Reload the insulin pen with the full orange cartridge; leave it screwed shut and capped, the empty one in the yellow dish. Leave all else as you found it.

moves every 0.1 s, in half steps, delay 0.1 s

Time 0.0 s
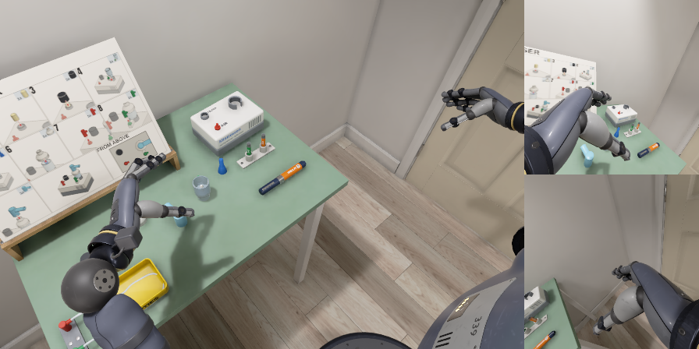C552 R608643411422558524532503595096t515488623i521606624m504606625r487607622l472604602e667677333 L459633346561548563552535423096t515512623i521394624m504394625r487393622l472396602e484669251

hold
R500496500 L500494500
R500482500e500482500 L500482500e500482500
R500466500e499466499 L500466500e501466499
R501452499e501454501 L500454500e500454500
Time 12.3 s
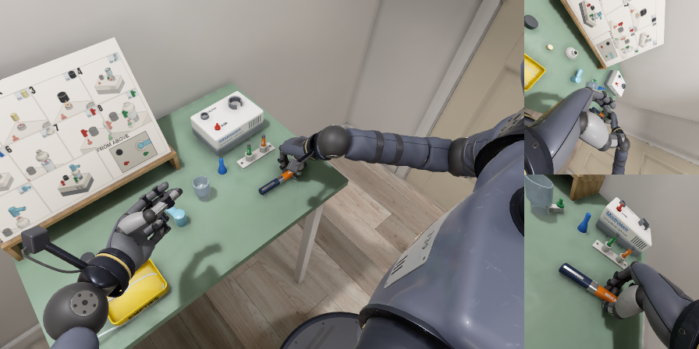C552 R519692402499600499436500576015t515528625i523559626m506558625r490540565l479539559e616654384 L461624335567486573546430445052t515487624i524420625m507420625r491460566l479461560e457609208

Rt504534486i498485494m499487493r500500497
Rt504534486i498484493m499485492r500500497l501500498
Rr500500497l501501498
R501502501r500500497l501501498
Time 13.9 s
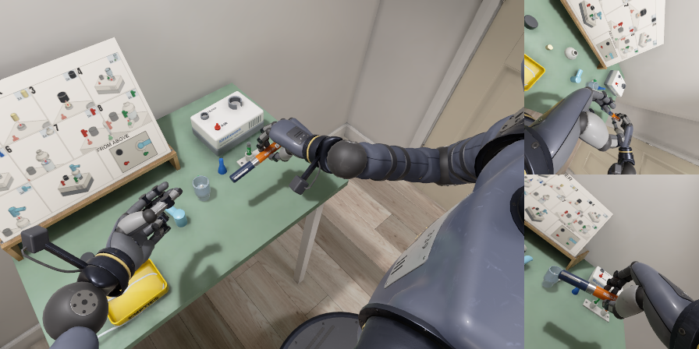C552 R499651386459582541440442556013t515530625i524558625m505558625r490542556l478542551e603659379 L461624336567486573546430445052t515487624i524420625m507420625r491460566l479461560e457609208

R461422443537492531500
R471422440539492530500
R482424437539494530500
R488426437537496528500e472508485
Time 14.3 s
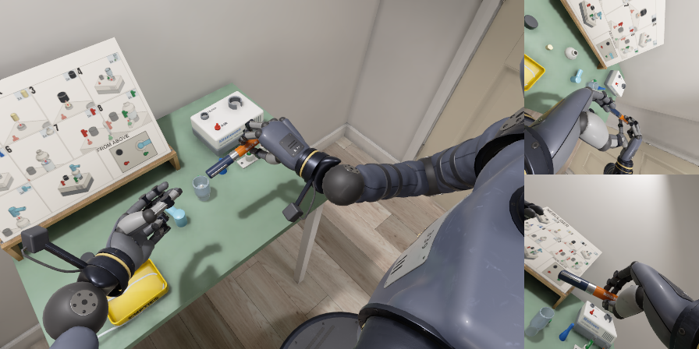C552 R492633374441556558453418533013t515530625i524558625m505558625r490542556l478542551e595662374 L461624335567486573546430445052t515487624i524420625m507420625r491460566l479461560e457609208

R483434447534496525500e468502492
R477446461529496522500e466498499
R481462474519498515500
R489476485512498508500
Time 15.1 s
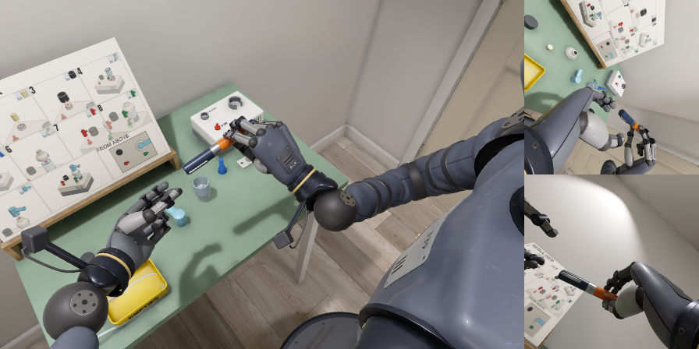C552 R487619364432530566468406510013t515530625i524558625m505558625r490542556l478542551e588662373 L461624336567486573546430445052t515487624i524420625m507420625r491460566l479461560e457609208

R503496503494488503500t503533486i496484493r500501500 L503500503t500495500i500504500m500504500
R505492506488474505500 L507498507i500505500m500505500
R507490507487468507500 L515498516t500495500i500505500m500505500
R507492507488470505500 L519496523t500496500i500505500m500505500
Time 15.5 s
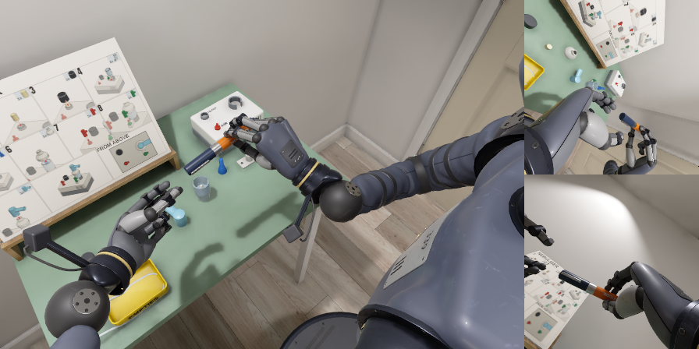C552 R487618364422532553469406511013t514530625i523558625m505558625r490543556l478542551e593659379 L462624337567486573546430445043t515483624i524425625m507424625r491460566l479461560e456610209

R503494503491482503500 L522494526t500496500i500504500m500504500
L523496528499498499500t499500500i500501500m500501500
L529496534t500489498i499506499m500505499r499500498l500500499
L535492541500500500500t500498500i500501500m500501500r499500500l501500500
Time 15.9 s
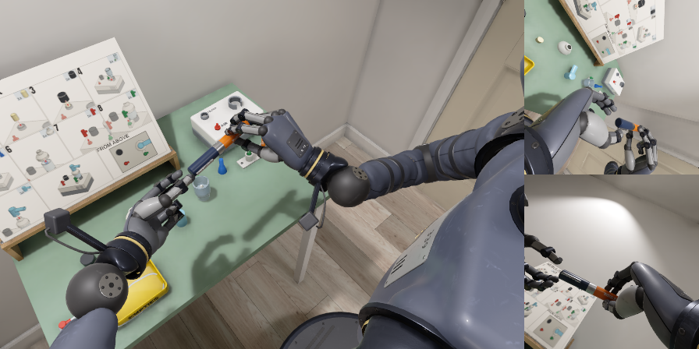C552 R487617364417533546469406512013t514530625i523558625m505558625r490543556l478542551e596657382 L467623343566486574546430445034t515478624i523429625m507428625r490460566l479461560e453611214

L541490544t501490498i500505499m500505499r500500499l500500499e477498543
L541492544t500503501i501498501m500499501r500500501l500500501
R501500501 L535492538
L529494531i500497500
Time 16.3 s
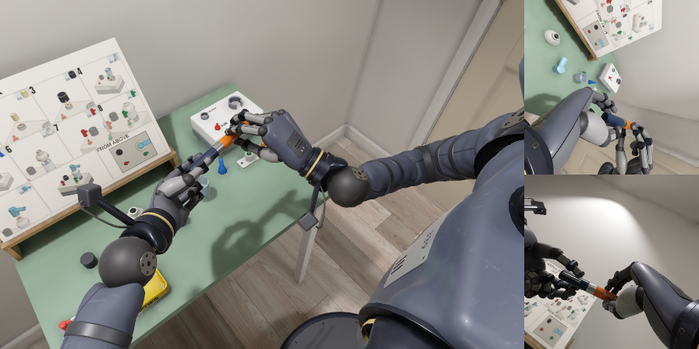C552 R487617364417533546469406512013t514530625i523558625m505558625r490543556l478542551e596658382 L476621353567486573546430445030t515475624i524430626m507430625r490460566l478461560e449611224

L519496520m500499500
L511498515t500501500
L504498507l500500499
L501498501
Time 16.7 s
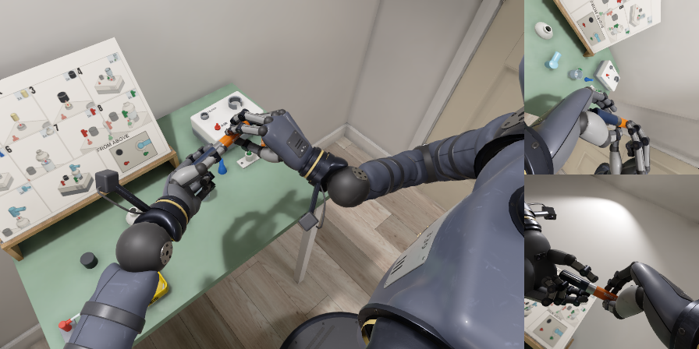C552 R487617364417533546469406512013t514530625i523558625m505558625r490543556l478542551e596658382 L479620356566486573546430445033t515477625i524429625m507429626r490460566l478461560e448613228

hold
Ll501500500
Lt500495500i500503500m500505500
L501500501501500501500i500504500
L501500501501498504500t500495500m500506500
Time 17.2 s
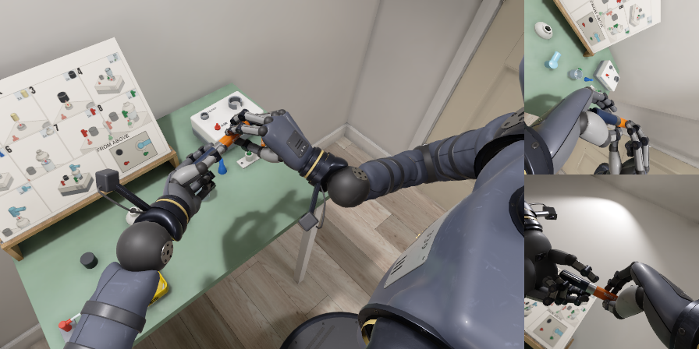C552 R487617364417533546469406512013t514530625i523558625m505558625r490543556l478542551e596658382 L479620356566486573546430445027t515474625i524431625m507433626r490460566l479461560e448613228

L501500501500498503500t500495500i500504500m500506500
L503500500499500499500t500496500i500504500m500506500
Lt500496500m500506500
L500500500499500499500t500495500i500504501m500506500
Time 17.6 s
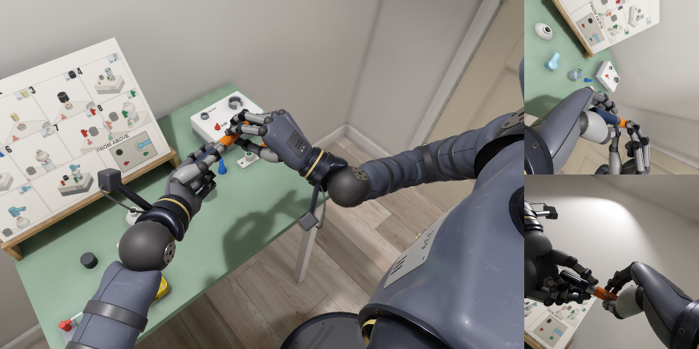C552 R487617364417533546469406512013t514530625i523558625m505558625r490543556l478542551e596658382 L479620356566487574547430446017t515469625i524436625m507439626r490460566l479461560e448614228

Lt500500499i500504500m500501499
Li500505500
Li500506500
Lt500495499i500502499m500503499
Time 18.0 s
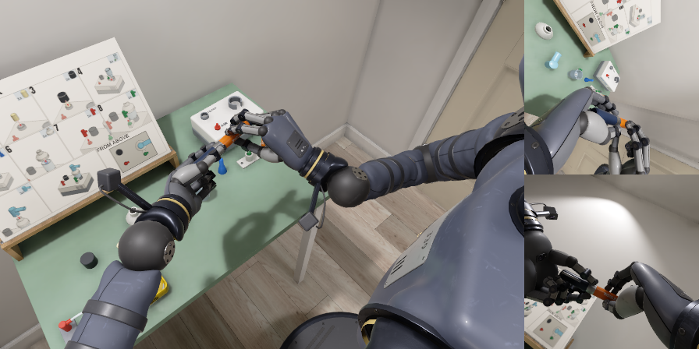C552 R487617364417533546469406512013t514530625i523558625m505558625r490543556l478542551e596658382 L479620356566487574547430446016t515471624i524440626m507440625r490460566l479461560e448614228

Lt501486497i499504498m499507498r500500498l500500498
Lt501482495i499505497m499508497r500500497
Lt501485496i498507498r500500497l501500497
Lm500508497r500500497
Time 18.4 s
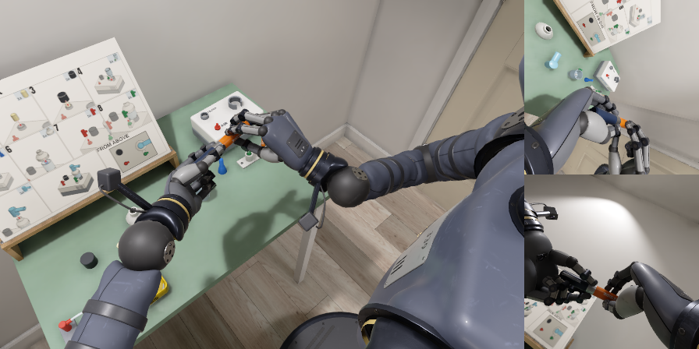C552 R487617364417533546469406512013t514530625i523558625m505558625r490543556l478542551e596658382 L479620356566487574547430446012t515467624i524439625m506441625r490460563l479461557e448614228

L500500500497500497500t501485495i498508497r500500497l501499498
L500500500481504480500m500508496r500500497l500500498
L500500500460508458500t501484495i499508497r500500497l500500498
Rt502533487i498483493m501484492 L499502501444512437500m499509496r500500497l500500498
L500500500436514428500t504483495r500499497l500499498
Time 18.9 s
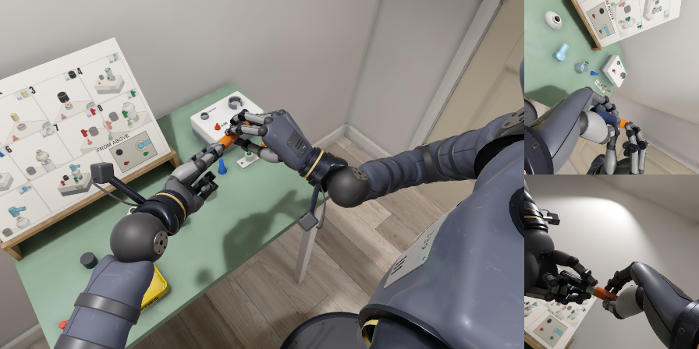C552 R487617364417533546469406512013t514530625i523558625m505559625r490543556l478542551e596658382 L479620356566487574528413460012t513467624i523441625m507440625r490460560l479460554e446611232

L501498499435516427500t507481494i499507498m499512495l500499498
Rm497485492 L501496501439516431500t510481493i498508497m500513493
L501496501450512443500m500514493r500499499l500499499
L501498501462508456500t509482494l500499499
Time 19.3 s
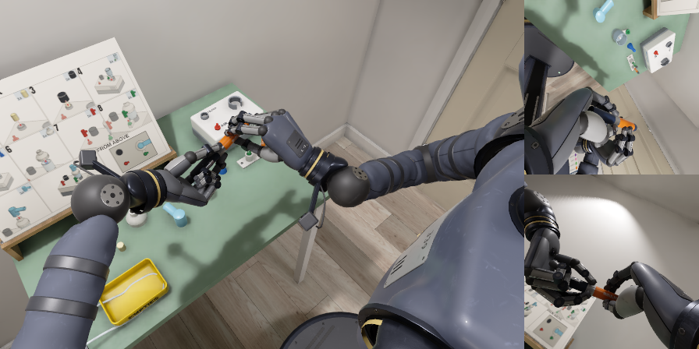C552 R487617364418533546469406512013t514531625i524558625m508560626r490543556l478542551e596658382 L479620356567487573477403504011t513466623i524440625m506440625r490460557l478459552e444611243

Rt503532487m498483491 L500500500478506474500t505482494i498511496r500499499
L500500500t502482494i498512496m499511495r500499499
hold
hold
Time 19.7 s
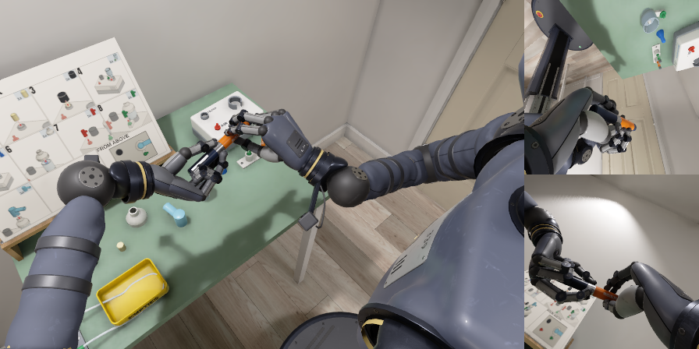C552 R487617364417533546469406512013t514531625i524558625m507559626r490543556l478542551e596658382 L479620356567486572462409518011t518467624i524439625m507442625r490458556l478458551e444611246

Lt500481493r499498499
Rt502517495i498491497m499491496
R501500499499500501500t501500500i500499500m500499500
Rt500499500i500501500m500501500
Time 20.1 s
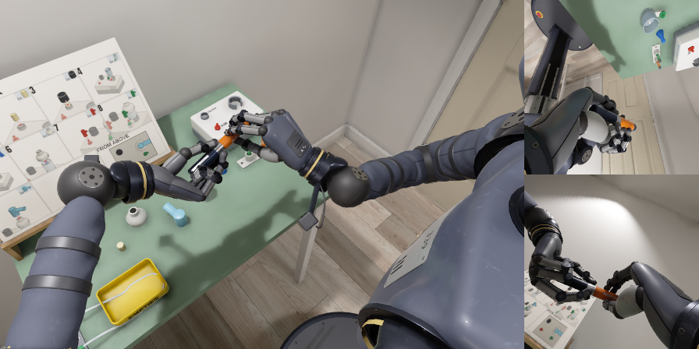C552 R488617364417533546470406513015t514529625i524558626m507560626r490543556l478542551e596658382 L479620356567486573462409518011t517466624i524439625m507441625r490457556l478458551e444611246

R499500499500500500500t500498500i500503500m500503500
R501502501501498499500t500498499i500504499m500504499
R505506506502496496500t500494499i500509499m500508499r500499502l500499501
R509504513490492490500t501489500i500514500m500513500r500497503l501497503e512478527 Lt499482494
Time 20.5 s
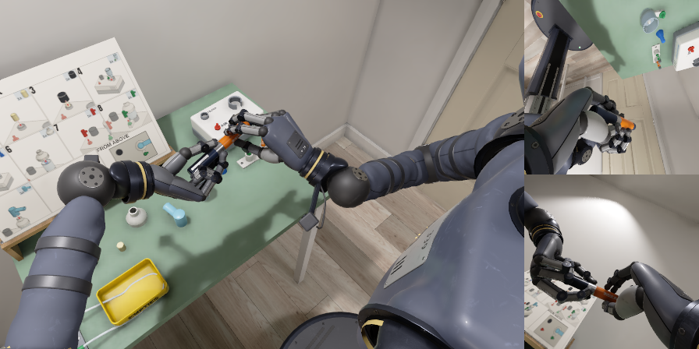C552 R488618365417533545468406512024t514526624i524564625m507565625r490542556l478541551e597657383 L479620356567486572462409518011t517467624i524439625m507441625r490457556l478458551e444611246

R511496520472488479500t501492500r500498506l501498505e506468541
R511490523457482472500i499507500r500499504e500458552
R511490520446478468500i499502500m499502500l500500502e497450558
R509490519437478468500r500500502l500500502e496442561
